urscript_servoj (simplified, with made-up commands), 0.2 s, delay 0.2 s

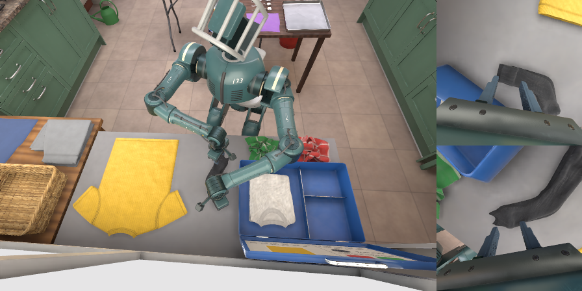R joints 96 0 -95 90 96 -85 4, 384 89 849, 1 0 -100, 100 -9 0, 45. L joints 94 28 -95 70 -85 87 6, 569 170 851, 0 -1 -100, -59 -81 1, 45. Torso joints 276. Base. Camera 716 290 1725, -39 -24 -89, -44 90 -5
right: servoj([1.6727, 0.0060, -1.6580, 1.5696, 1.6682, -1.4807, 0.0752])
right: rq_move(151)
left: servoj([1.6393, 0.4936, -1.6615, 1.2291, -1.4880, 1.5245, 0.1031])
left: rq_move(151)
set_torso([0.276])
set_base([0.000, 0.000, 0.0000])

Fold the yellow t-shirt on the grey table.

right: servoj([1.6933, 0.0291, -1.6415, 1.6237, 1.6851, -1.4937, 0.2401])
left: servoj([1.6648, 0.4814, -1.6549, 1.2021, -1.4747, 1.5511, 0.3870])
set_base([0.000, 0.000, 0.0001])
